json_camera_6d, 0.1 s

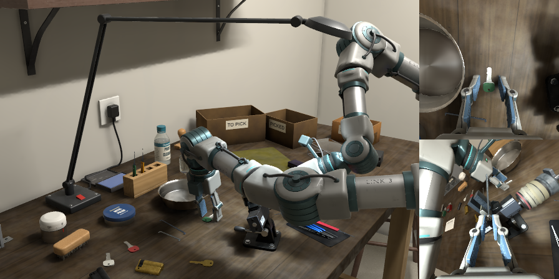R 148 132 1094, -83 45 34, 51 35 78, 14. L 1 196 1242, 14 86 50, 81 19 -56, 38. Base. Camera 1471, -1 -94 -33
{"right": {"position": [0.148, 0.132, 1.094], "rotation": [-0.231, -0.824, 0.518, 0.512, 0.350, 0.785], "gripper": 0.014}, "left": {"position": [0.001, 0.196, 1.242], "rotation": [0.574, -0.479, 0.664, 0.806, 0.190, -0.560], "gripper": 0.038}, "base": [0.000, 0.000, 0.000]}

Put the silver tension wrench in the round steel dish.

{"right": {"position": [0.146, 0.132, 1.094], "rotation": [-0.232, -0.823, 0.519, 0.513, 0.350, 0.784], "gripper": 0.014}, "left": {"position": [0.000, 0.203, 1.245], "rotation": [0.573, -0.482, 0.663, 0.806, 0.188, -0.561], "gripper": 0.038}, "base": [0.000, 0.000, 0.000]}
